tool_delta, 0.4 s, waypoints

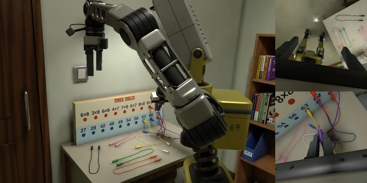R 140 472 1428, -10 88 46, 98 -1 21, 10. L -151 145 864, 0 100 0, 9 0 100, 110. Base. Camera 668, 1 25 97, 100 -3 0

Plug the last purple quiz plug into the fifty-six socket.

R495433549516500472490 L500500500 B500500500
